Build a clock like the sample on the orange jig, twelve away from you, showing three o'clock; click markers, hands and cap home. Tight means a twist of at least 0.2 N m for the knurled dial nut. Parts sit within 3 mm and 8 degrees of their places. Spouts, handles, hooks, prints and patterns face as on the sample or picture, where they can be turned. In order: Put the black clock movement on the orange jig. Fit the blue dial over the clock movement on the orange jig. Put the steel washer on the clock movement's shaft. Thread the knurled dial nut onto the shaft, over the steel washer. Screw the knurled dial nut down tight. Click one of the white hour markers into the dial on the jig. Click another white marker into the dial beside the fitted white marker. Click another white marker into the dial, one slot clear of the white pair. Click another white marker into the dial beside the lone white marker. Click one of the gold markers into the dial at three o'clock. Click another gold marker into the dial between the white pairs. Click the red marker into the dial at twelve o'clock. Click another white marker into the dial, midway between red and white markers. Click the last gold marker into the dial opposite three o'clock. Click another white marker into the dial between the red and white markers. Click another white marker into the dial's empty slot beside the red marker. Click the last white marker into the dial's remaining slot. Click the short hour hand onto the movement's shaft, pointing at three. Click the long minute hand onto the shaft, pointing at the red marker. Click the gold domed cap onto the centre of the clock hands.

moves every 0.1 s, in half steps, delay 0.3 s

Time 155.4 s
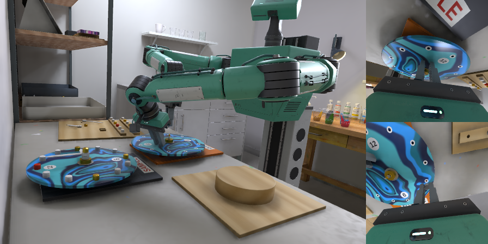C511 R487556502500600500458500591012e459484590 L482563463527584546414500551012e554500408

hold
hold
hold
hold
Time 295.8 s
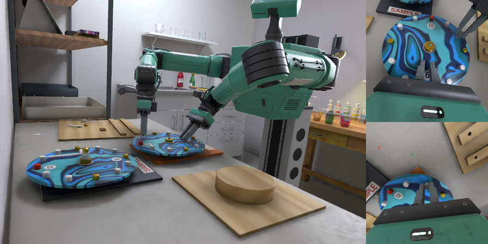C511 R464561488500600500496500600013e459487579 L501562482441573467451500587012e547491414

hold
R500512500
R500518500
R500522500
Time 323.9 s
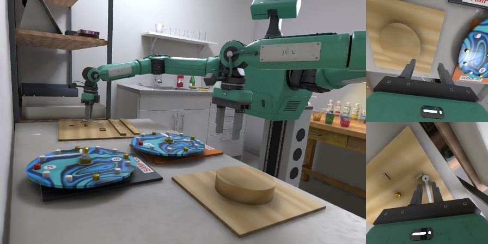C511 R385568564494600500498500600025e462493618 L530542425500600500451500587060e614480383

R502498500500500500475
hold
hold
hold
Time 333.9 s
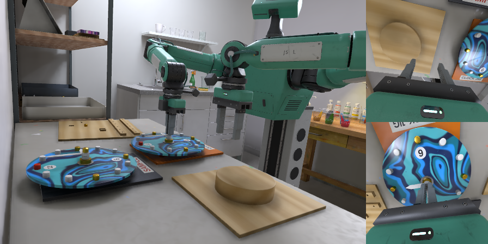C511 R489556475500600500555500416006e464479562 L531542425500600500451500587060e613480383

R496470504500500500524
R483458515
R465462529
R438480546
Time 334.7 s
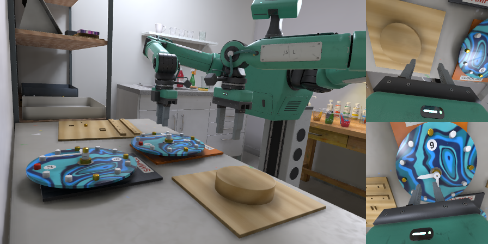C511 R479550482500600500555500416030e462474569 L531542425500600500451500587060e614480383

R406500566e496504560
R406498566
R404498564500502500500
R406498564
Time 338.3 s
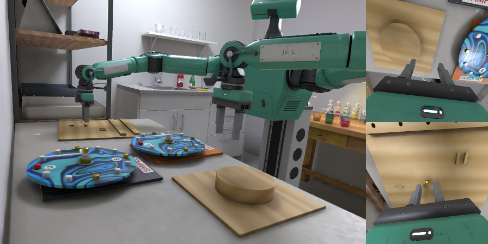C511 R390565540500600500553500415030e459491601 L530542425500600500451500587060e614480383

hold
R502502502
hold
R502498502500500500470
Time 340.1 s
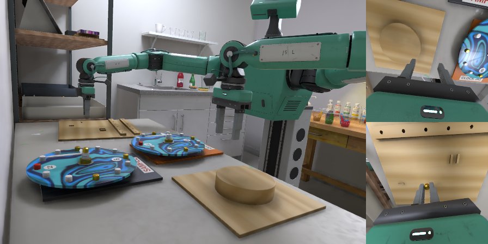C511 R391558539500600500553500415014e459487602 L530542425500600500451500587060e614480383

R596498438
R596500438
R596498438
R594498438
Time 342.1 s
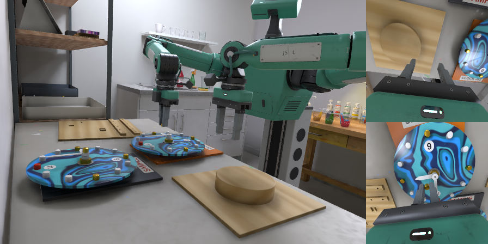C511 R484550478500600500553500415014e463474568 L531542425500600500451500587060e614480383

hold
hold
hold
hold
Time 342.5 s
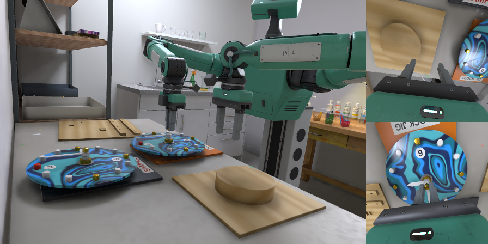C511 R489552475500600500553500415014e464475562 L531542425500600500451500587060e614480383

hold
R498498504
hold
hold
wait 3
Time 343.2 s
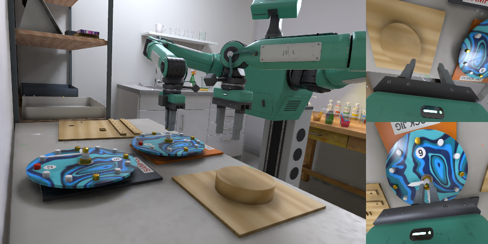C511 R489552475500600500553500415014e464475563 L531542425500600500451500587060e614480383

hold
R500502502
R502506502
R502510502
R500510502
R500510502
R500508504
hold
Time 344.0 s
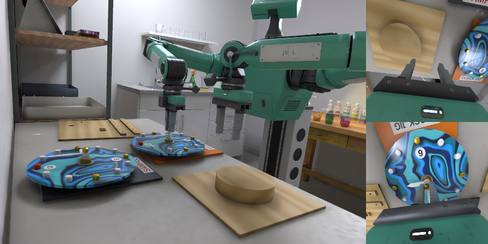C511 R489554475500600500553500415014e464476562 L531542425500600500451500587060e614480383

hold
R502506502
R502510502
R502514502
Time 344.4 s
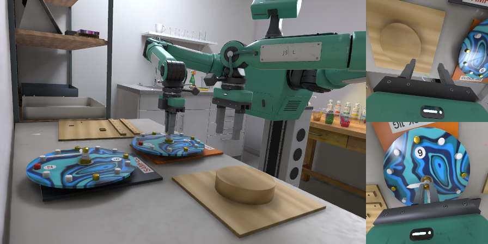C511 R489555475500600500553500415014e464477562 L531542425500600500451500587060e614480383

R500518504
hold
R500516504
R500510504
R500504504
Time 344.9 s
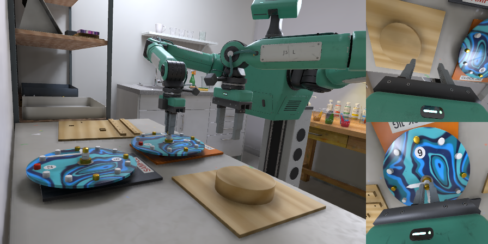C511 R489555475500600500553500415014e464477562 L531542425500600500451500587060e614480383

R502498504
R502494504
hold
R500494502
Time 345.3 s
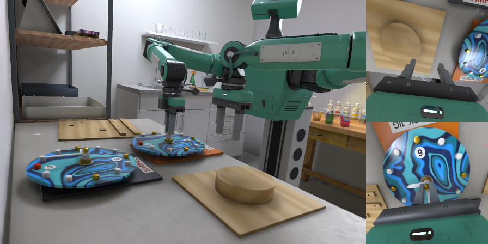C511 R489555475500600500553500415014e464477562 L531542425500600500451500587060e614480383

hold
hold
hold
hold
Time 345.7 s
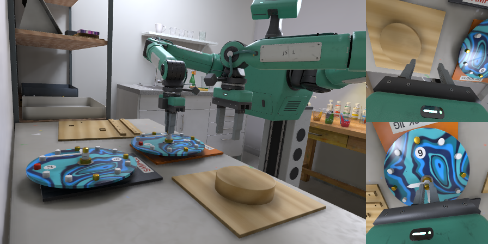C511 R489555475500600500553500415014e464477562 L531542425500600500451500587060e614480383

hold
R502494502
R500490502
R500494502
R500504504
R502510504
R500508502
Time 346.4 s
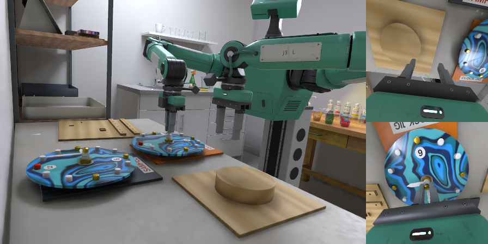C511 R489554475500600500553500415014e464476562 L531542425500600500451500587060e614480383

R500504502
hold
hold
hold
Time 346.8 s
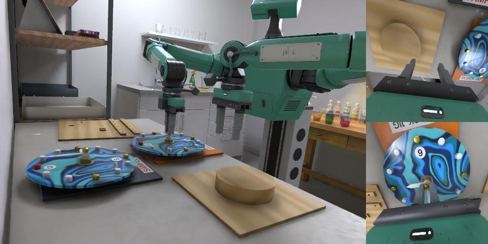C511 R489555475500600500553500415014e464477562 L531542425500600500451500587060e614480383

R500498502500500500511
hold
hold
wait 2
R502490502
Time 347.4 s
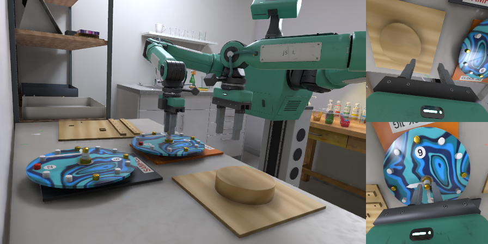C511 R489555475500600500553500415025e464477562 L531542425500600500451500587060e614480383

R502484502
R502482502
R500484504
hold
hold
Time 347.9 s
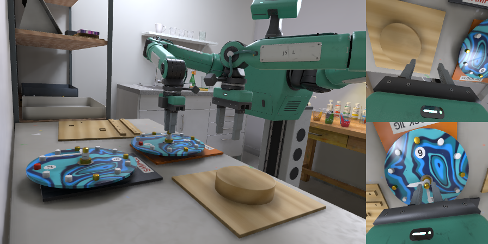C511 R489553475500600500553500415025e464477562 L531542425500600500451500587060e614480383

R500498502500500500482
hold
hold
hold
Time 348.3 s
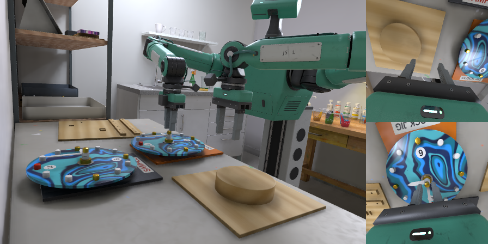C511 R489552475500600500553500415023e464476563 L531542425500600500451500587060e614480383

hold
R502506502
R502514502
R500520502
R500526504
R500534504e500514494
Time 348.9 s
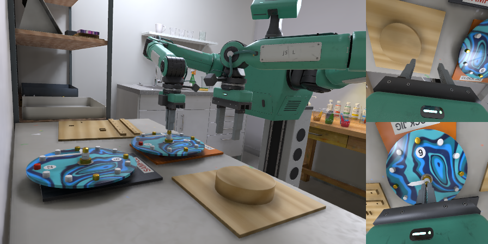C511 R489552475500600500553500415003e464476562 L531542425500600500451500587060e614480383

R500540504
hold
hold
hold
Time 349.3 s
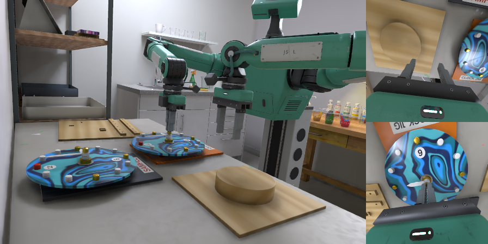C511 R489553475500600499553500415003e464476562 L531542425500600500451500587060e614480383

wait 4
R500528502
R500516502
R500500502
R498484506500500500540
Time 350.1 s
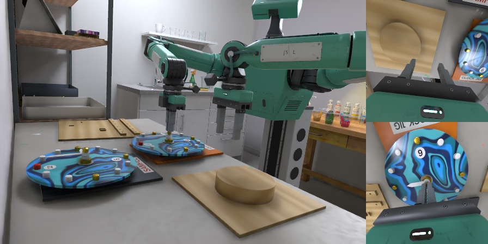C511 R489553475500600499553500415003e464476562 L531542425500600500451500587060e613480383

R495476516500500500540
R493474534498500500540
R484480561498500500529
R473484581
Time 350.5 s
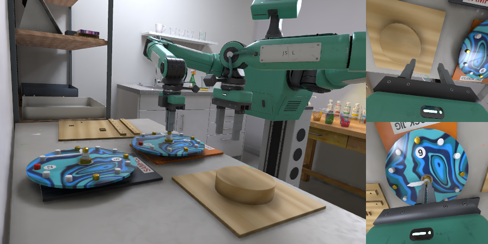C511 R488553475500600501553500415010e464475562 L530543424500600500451500587060e614480383

R468486595
R468488599
R468488601e498490600
R466486601
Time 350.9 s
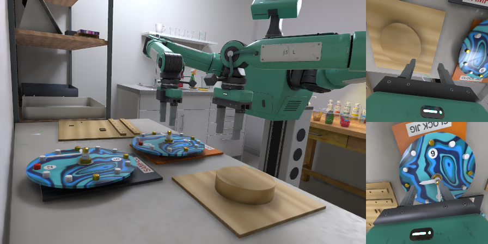C511 R485548486500600500553500415060e462473574 L531542425500600500451500587060e614480383

R466486601
R468488601
R468488597
R469488591
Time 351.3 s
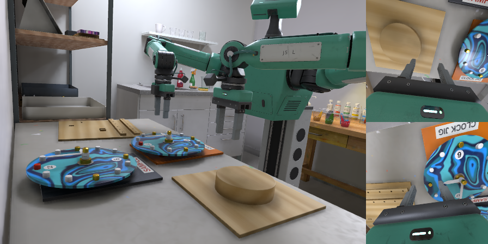C511 R478546506500600499553500415060e461471596 L531542425500600500451500587060e614480383

R475490577
R482492561e518504555
R488494541e513498536
R493496524
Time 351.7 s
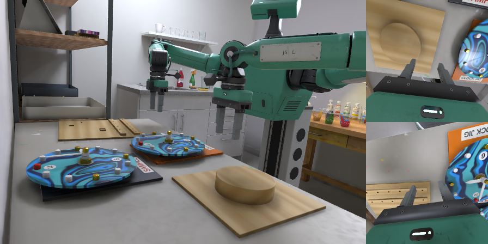C511 R470543526500600500553500415060e464473619 L530542425500600500451500587060e614480383

hold
R500498504
hold
hold
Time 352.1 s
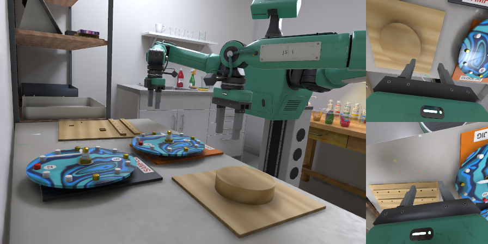C511 R467542536500600500553500415060e468473628 L531542425500600500451500587060e614480383

hold
hold
R502500500
hold
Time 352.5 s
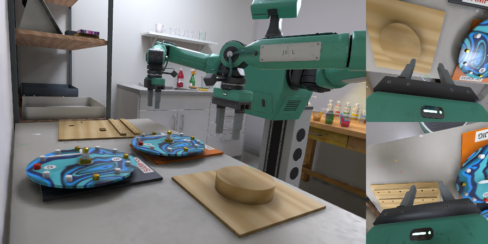C511 R467542536500600500553500415060e468473629 L530542425500600500451500587060e614480383

R502500500
hold
hold
hold
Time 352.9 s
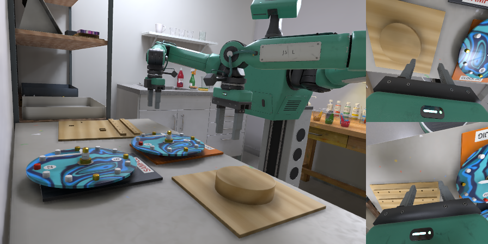C511 R467542536500600500553500415060e468473628 L530542425500600500451500587060e614480383

done
